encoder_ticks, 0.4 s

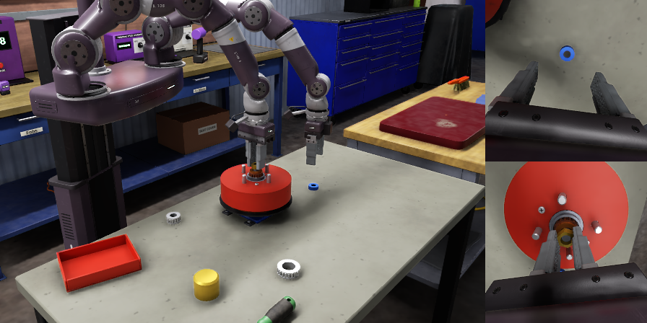R joints -33 47 29 75 0 29 -41, 432 49 150, 0 0 -100, -96 28 0, 22. L joints 6 64 20 60 0 36 -7, 553 245 116, 1 0 -100, 0 100 0, 80. Torso joints 911. Base. Camera 869 -1058 668, -36 84 -40, 92 39 -1
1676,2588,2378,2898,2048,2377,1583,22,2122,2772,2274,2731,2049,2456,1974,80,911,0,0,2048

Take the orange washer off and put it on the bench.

1677,2588,2378,2896,2053,2381,1014,0,2122,2772,2274,2732,2049,2456,1974,80,911,0,0,2048
